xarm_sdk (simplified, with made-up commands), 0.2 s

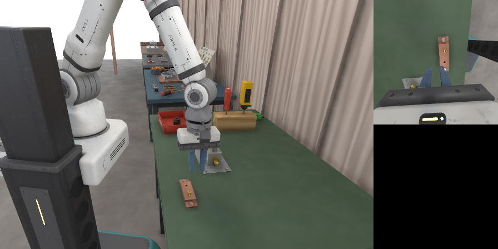R -62 -407 926, 0 0 -100, -32 95 0, 20. Base. Camera -617 -439 1310, 91 11 -41, 12 -99 2
arm.set_servo_cartesian([-62.1, -406.7, 925.6, 179.9, -0.2, -161.5])
arm.set_gripper_position(152)
base.move(0.0, 0.0, 0.0)

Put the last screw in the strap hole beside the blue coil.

arm.set_servo_cartesian([-96.1, -393.7, 900.4, 179.5, 0.1, -161.5])
base.move(0.2, 0.0, 0.0)
